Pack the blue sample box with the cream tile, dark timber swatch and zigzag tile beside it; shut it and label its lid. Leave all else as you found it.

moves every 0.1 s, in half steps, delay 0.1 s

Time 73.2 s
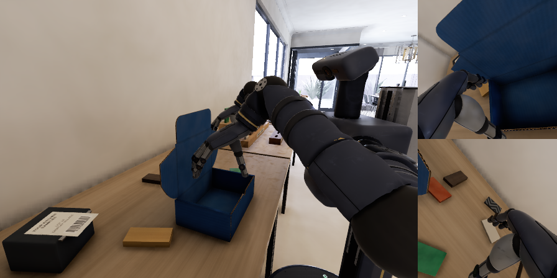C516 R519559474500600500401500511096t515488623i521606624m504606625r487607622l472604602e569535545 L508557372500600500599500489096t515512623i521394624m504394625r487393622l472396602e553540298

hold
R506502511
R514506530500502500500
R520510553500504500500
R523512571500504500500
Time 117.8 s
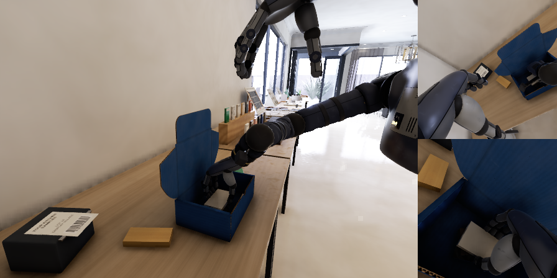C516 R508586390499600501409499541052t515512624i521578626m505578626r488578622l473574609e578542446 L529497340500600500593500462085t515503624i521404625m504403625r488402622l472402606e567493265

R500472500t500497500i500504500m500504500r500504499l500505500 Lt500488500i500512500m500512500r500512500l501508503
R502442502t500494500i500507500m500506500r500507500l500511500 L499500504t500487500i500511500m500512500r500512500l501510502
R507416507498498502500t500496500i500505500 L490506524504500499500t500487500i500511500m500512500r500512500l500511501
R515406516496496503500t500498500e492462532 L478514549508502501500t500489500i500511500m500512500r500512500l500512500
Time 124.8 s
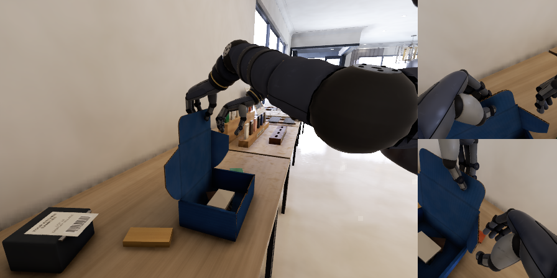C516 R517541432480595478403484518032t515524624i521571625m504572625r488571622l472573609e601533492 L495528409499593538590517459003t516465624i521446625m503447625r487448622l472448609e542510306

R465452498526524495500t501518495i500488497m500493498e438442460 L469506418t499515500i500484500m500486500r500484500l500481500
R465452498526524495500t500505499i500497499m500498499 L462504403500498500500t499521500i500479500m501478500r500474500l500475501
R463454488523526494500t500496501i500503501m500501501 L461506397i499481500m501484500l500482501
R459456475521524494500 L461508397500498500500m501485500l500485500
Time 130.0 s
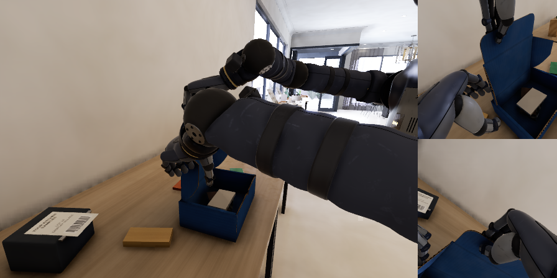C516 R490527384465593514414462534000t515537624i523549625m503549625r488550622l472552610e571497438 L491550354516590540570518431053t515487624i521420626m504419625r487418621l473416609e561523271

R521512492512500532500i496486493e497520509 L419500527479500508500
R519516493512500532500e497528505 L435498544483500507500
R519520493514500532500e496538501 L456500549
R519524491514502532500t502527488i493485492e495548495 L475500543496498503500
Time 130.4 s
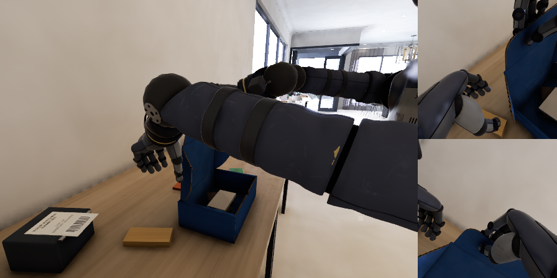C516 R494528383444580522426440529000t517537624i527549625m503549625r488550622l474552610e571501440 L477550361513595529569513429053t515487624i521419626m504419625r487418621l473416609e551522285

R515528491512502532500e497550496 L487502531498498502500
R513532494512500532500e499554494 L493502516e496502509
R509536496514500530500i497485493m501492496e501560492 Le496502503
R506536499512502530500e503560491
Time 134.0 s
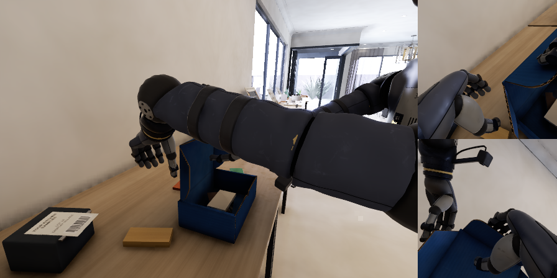C516 R504537378414533537469406514055t515512625i521583625m504582625r488583621l472584609e578544434 L475550366512595528567513427053t515487624i521419626m504419625r487418621l473416609e548521290

R531448503489498472500
R525456538486494470500r500499500e492478546
R521462571486488470500e499480584
R519464594486484470500e510488602
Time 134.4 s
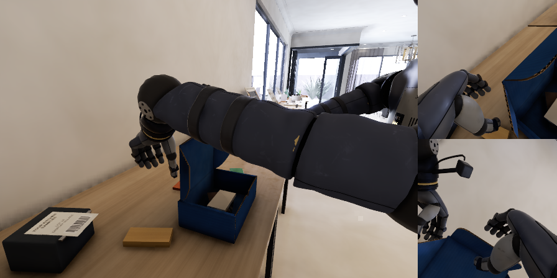C516 R510528384421554529449416519054t515512625i521582625m504582625r488582622l472584609e577540443 L475550366512595529567513427053t515487624i521419626m504419625r487418621l473416609e548521290

R518466600484484470500e521494604
R519470596485482472500e530498596
R518476588487482472500e532496590
R515486585487484472500e535496581
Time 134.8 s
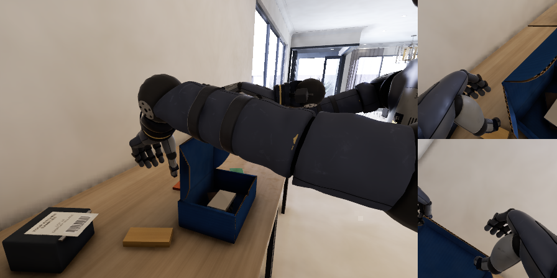C516 R514523404432573513430431519054t515513625i521582625m504582625r488582621l472584609e583539464 L475550366512595529567513427053t515487624i521419626m504419625r487418621l473416609e548521290

R513494581487484472500e538496574
R510504576484482470500e543500568
R506510570484482470500e541500560
R499516563487482472500e537500550
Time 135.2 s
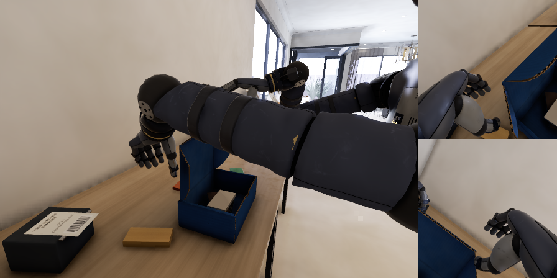C516 R517523419449586496415450516054t515513625i521582625m504582625r488582621l472584609e591539479 L475550366512595529567513427053t515487624i521419626m504419625r487418621l473416609e548521290

R488524555487482472500e531500539
R474530547485482472500
R463538541484484470500
R454544537484484470500
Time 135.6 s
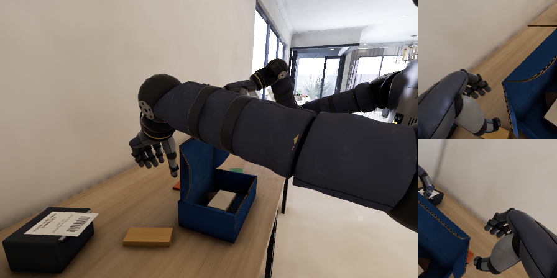C516 R513530430470593482405471508054t515513625i521582625m504582625r488582621l472584609e596539485 L475550366512595528567513427053t515487624i521419626m504419625r487418621l473416609e548521290

R450550529487484474500
R460564513491486481500
R472576501494492487500
R484570493
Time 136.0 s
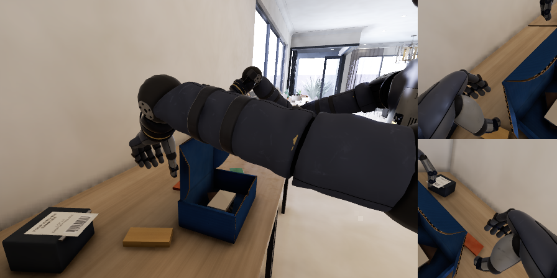C516 R505544433487595472401487500054t515513625i521582625m504582625r488582621l472584609e595541482 L475550366512595528567513427053t515487624i521419626m504419625r487418621l473416609e548521290

R496550489 L504498499
R510526478 L519498503
R521508468 L536500506
R521500460 L543500511
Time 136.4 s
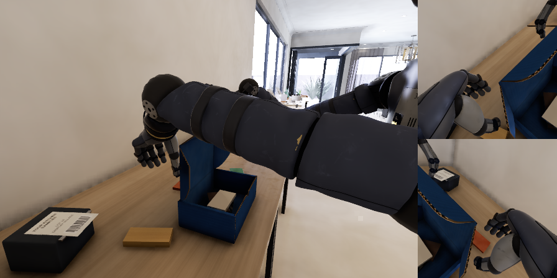C516 R506550428487595472401487500054t515513625i521582625m504582625r488582621l472584609e597545481 L479550367512595528567513427053t515487624i521419626m504419625r487418621l473416609e550522287

R513498457 L539500515
R504500457 L535500524
R499500460 L532500529500500500500
R506502466503500506500 L530504521503500506500t502500501
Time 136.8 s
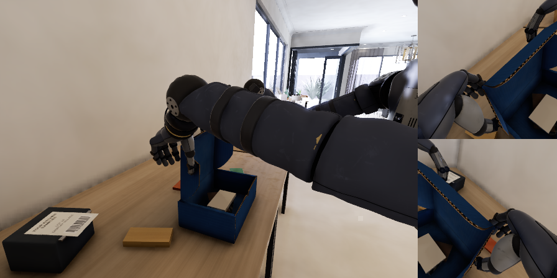C516 R507551420487595472401487500054t514513625i521582625m504582625r488582621l472584609e594546477 L486550372512595528567513427054t513488624i521419626m504419625r487418621l473416609e551522284

R516506475506500513500 L530506507506500511500
R525510481507500517500 L530508495507500515500
R526512485507500517500t503499499 L527512491507500517500t503499500
R524512488507500517500 L525514489507500517500
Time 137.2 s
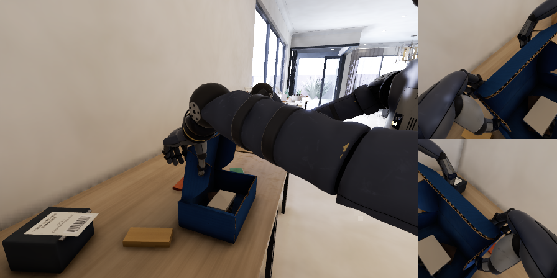C516 R511552415477594477403476499054t513512624i521582625m504582625r488582621l472584609e597550477 L492552372502595532565524427054t514488625i521419626m504419625r487418621l473416609e556524277

R523514490507500517500t504499500e524518512 L523514490509500517500
R523516490507500515500 L523516490509500515500t503500500
R523516490507500515500 L523518490507500515500t503501500
R523518490507500517500t502501500 L523518490507500517500
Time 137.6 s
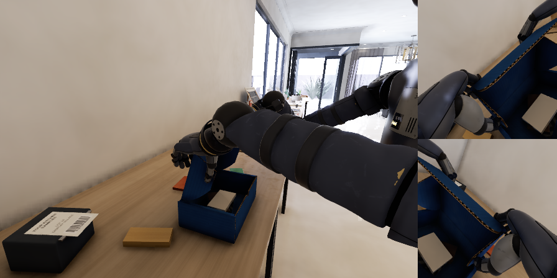C516 R515555414466592482407465498055t515511624i521582625m504582625r488582621l472584609e602554479 L496555370491592538561535429054t515487625i521418626m504419625r487418621l473416609e562526270

R521520490507500517500 L521518492507500517500e527500471
R519520491507500517500t502501500 L519520493507500517500i499501499
R519522491507500517500i500499501 L519522493507500515500i499502499
R517524493507500517500t502500501i500498501 L517524493507500515500
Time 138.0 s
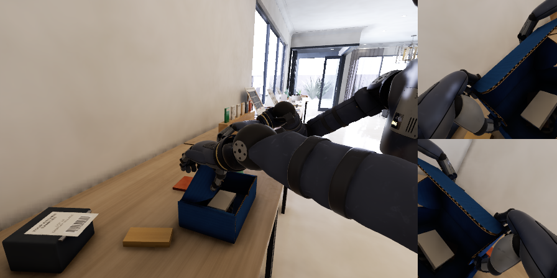C516 R519559412454588487412453495055t515512624i521583625m504582625r488582621l472584609e608560480 L499559368479588543556547431055t516488625i521418625m504419625r487418621l473416609e568527265

R515524493507500515500 L517524493509500517500
R513524494507500515500 L515524493509500517500t502500499
R513524494507500517500t501501500 L513524494507500517500
R513526496507500517500t500505499i500499499m500499500r500495500l500496500 L511524492507500515500
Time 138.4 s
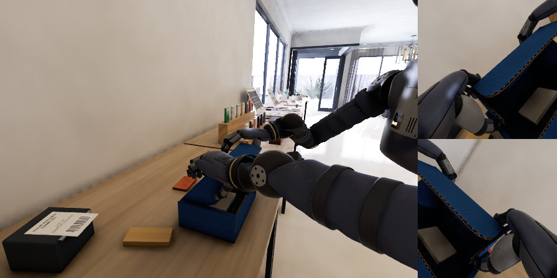C516 R522564411443582491418443492055t516512625i521582626m504582625r488582621l472584609e615565479 L502564367468582548549557434055t516488624i520418625m504419625r487418621l473416609e573531262

R514526501507500515500t500510499i500496499m500498500 L508524488507500515500t501499500
R517522513506500511500t500515498i500492499m500496500l500496500 L502522477504500511500i501503501
R521520525t501509499i500493500m500498500 L496520468503500506500
R522522520500500502500i500493500m500497500r500497500l500496500 L501522469t500499501
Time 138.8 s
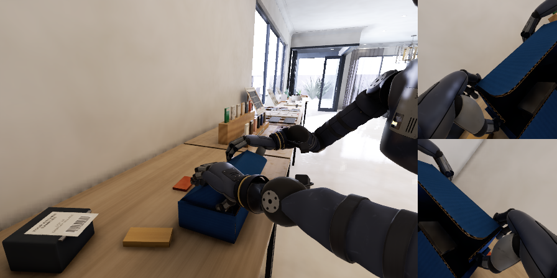C516 R525568413437577494424436490042t515523623i521581625m504579625r488577621l472579609e622569481 L503568363462577551544564437054t516488624i521418626m504419625r487418621l473416609e577532259

R522526510t500501500m500497500r500495500l500495500e528504511 L508524478i500504500
R514520501t499489501i500501500m500503500r500505500l500505500 L508518488t499500501
L501506496t499500500
Rt499485502
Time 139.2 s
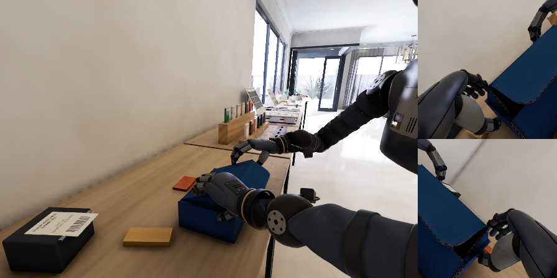C516 R528571414436577494424436490041t515525623i521581626m504580625r488579622l472581609e626569482 L504571360462577551544564437054t516488625i522418626m504419625r487418621l473416609e579531258

Rt500483502 L500502500
Rt500481501
Rt500479501 Li499504499
Rt500477500
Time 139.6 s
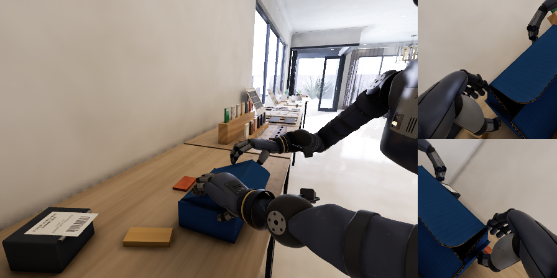C516 R528571414436577494424436490050t515516624i521582625m504581625r488582621l472583609e626569482 L504571360462577551544564437054t515487624i521418626m504419625r487418621l473416609e579531258

R496502503t500488500 L498498500
R486480511t500504500i500499500 L484482503
R473462521t500509500i500498500 L470466503
R468456534500498498500t500508500i500499500 L461456497
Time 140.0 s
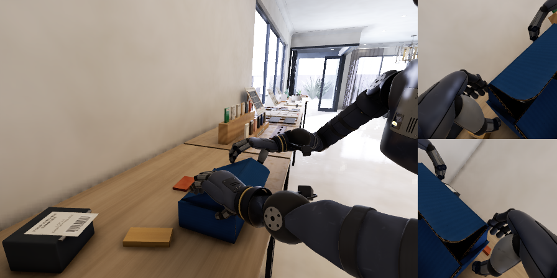C516 R526568416436577494424436490058t515508624i521582625m504581625r488582621l472583609e624567483 L501568360462577551544564437053t515487624i521421625m504419625r487418621l473416609e576527259

R465460545497496496500 L457456489498498500500
R462462548497494494500 L463450484498494500500i500499501
R447466532492488487500e461436533 L491434485497490496500i500497501
R430468517486480480500 L518418487497484492500
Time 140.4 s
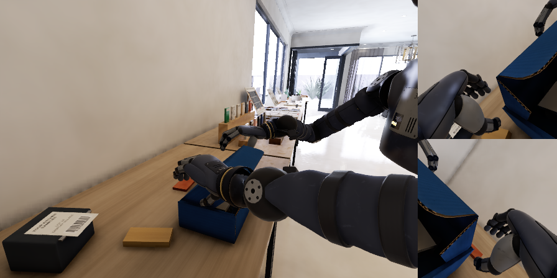C516 R517560425441580488421440488054t515512624i521581625m504581625r488582621l472583609e618556491 L494557357461578549547562438053t515487624i521420626m504419625r487418621l473416609e573517258

R422472508486476476500 L534408488495478493500
R423480500484476477500 L543408492492476491500e525486481
R424502483484476477500 L556414504492474491500
R425526467484476477500 L566426519494472489500
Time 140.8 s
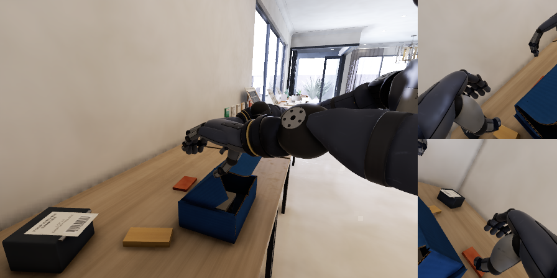C516 R501557424460587470414453479054t515512624i521581625m504581625r488582621l472583609e604541491 L504538356458583538561556444054t515487624i521419626m504419625r487418621l473416609e579515254

R430542448484476477500 L569444534494470489500
R433546433484478477500 L566460551492470489500
R437544420484478477500 L544486573492474489500
R444542415484476477500 L519510592494480491500
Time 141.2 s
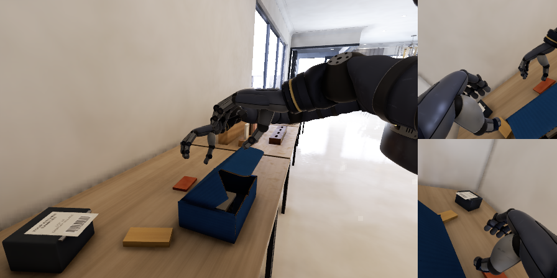C516 R487565410482587454411465469054t515512624i521581625m504581625r488582621l472583609e588537475 L517529365458587525576549457054t515487624i521419626m504419625r487418621l473416609e566516264

R458546422486480480500 L499526598495486493500
R473552438491484485500 L494528591495488495500e424514611
R489552463497492492500 L497522572495490497500
R501544486498498498500 L499514551498494498500
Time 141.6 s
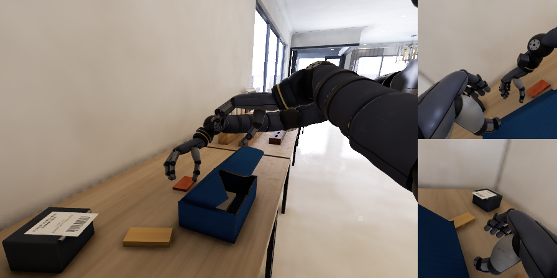C516 R481576397498584446412473461054t515512624i521581625m504581625r488582621l472583609e579539454 L516534384460590518582544463054t515487624i521419626m504419625r487418621l473416609e550520287

R504528499 L501508526
hold
hold
hold
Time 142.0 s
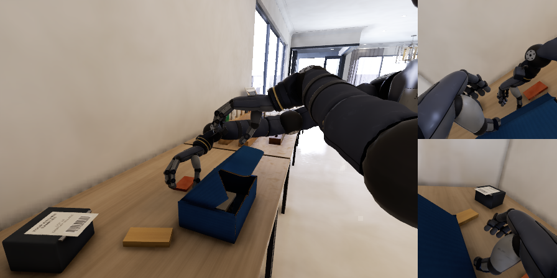C516 R481579396498584446412473461054t515512624i521581625m504581625r488582621l472583609e579541453 L516535387460590518582544464054t515487624i521419626m504419625r487418621l473416609e548521290

hold
hold
L502500502
R500498502 L502500502
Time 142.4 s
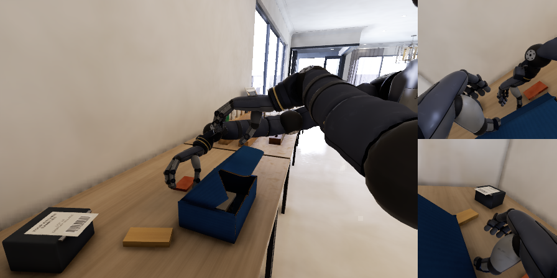C516 R481579397498584446412473461054t515512624i521581625m504581625r488582621l472583609e579541453 L516535387460590518582544464054t515487624i521419626m504419625r487418621l473416609e548521290

hold
hold
hold
R508500497t500503500i500498500r500498500l500498500 L504508499497500492500t500497500i500501500m500501500r501502500l500502500
R511500496t500512499i500494500m500497500 L509520496493500485500t500490499i500505499m500503499
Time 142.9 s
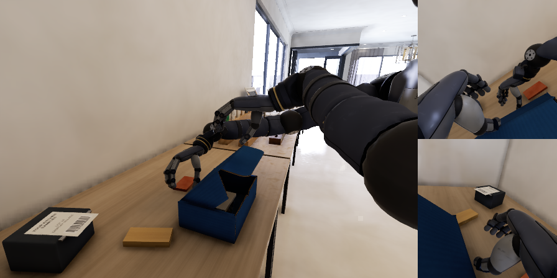C516 R481579397498584446412473461054t515512624i521581625m504581625r488582621l472583609e580541454 L516536387460590517583543464053t515487624i521419626m504419625r487418621l473416609e548521291

R510502498t500505500i500497500m500499500l500499500 L511524496493500481500t500496500i500502500m500501500
Rt501514498i500493499m500495499 L511526496491500481500t500501500m500501500
Rt500495500i500502500m500500501 L509526494490500479500
Ri500503500 L511528494490500479500
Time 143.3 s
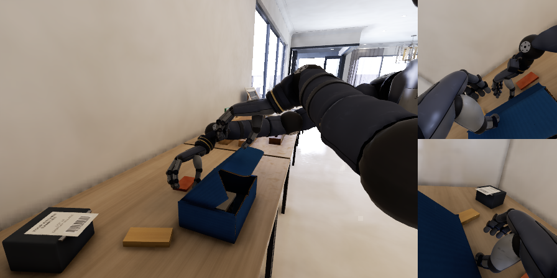C516 R483579396497584446412473461039t516523624i521575625m504578625r488580621l472582609e580542455 L519541386473596511588529462048t515483624i521421626m504420625r488420621l473418609e547521292

Rt499491501 L511528496492500479500
L511526496493500481500
Rm500500499 L511526496493500485500
L509524496496500491500
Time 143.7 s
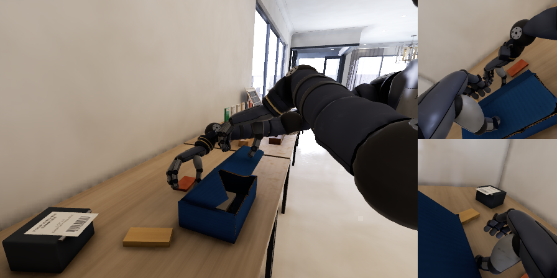C516 R483579396498584446412473461050t515515624i521579625m504580626r488580621l472582609e580542455 L522547385487599506591514460049t515485624i521421626m504421625r488420621l473418609e547522293

L508518497500500502500
L506512497504500509500e506502489
L504508497504500513500
L504508497504500513500
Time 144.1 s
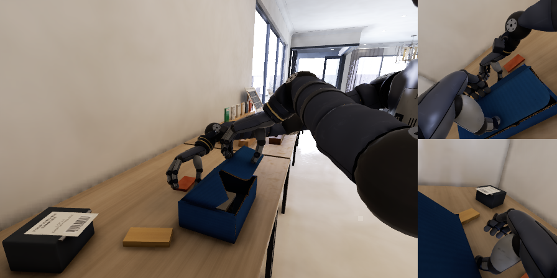C516 R483579396498584446412473461050t515514624i521579625m504579625r488580621l472582609e580542455 L523551384486599506590516460049t516485624i521421626m504421625r488420621l473418609e548523291

R500500500 L504510497506500513500t499501500
L502510500506500513500
L500510500506500513500
L500512500506500513500
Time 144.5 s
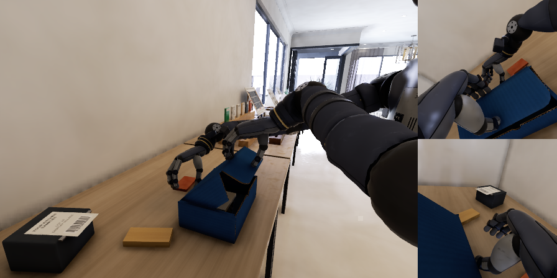C516 R483579396498584446412473461050t515514624i521579625m504579625r488580621l472582609e580542455 L523552384476596510588526461050t515486624i521421626m504421625r488420621l473418609e550526289

L496518501506500513500
L494524503504500511500t499500500
L489528504503500508500
L483530507t499498500
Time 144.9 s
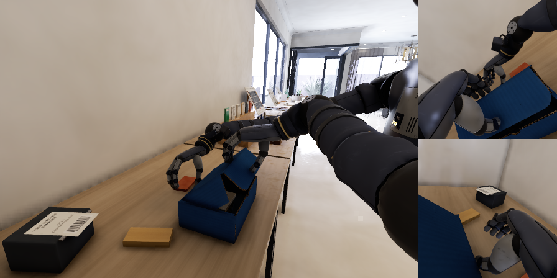C516 R483579396498584446412473461050t515514624i521579625m504579625r488580621l472582609e580542455 L522556385468594514586535462052t515488624i521421626m504421625r488420621l473418609e551530288

L479526508497500496500
L479524508496500491500t500496500i501500499
L481524507496500491500t500497500i501501499r500502500l500502500
L487528506497500494500t501491500i500504500m500502500r500506500l500506500
